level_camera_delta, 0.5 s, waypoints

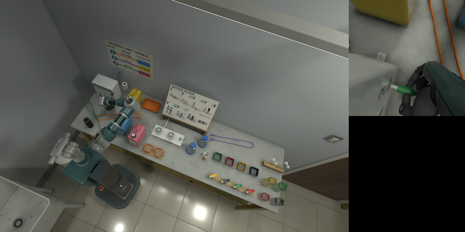R -476 1579 929, -41 66 64, 65 70 -30, 2, tips 17 35 105, 18 60 108, 6 45 62, -10 44 55, -22 42 50. Base. Camera 1631, 8 88 46, 100 -9 0

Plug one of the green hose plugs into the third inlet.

R504499509500499500498t502510495i502489494m500500500r500500500l501499501 B500500500
